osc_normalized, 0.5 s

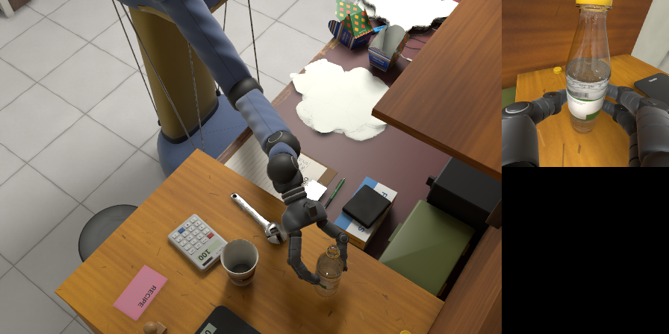R 943 -599 85, 80 -44 -40, -48 -88 0, 52, tips 0 -38 176, 15 38 178, -15 37 177. Camera 1141 -1089 1267, -36 43 -82, 79 61 -3

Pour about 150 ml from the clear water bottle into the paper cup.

[-0.042, -0.043, 0.244, 0.074, -0.059, -0.106, 0.51, 0.000, 0.000, 0.000, 0.000, 0.000, 0.000, 0.000, 0.000, 0.000]
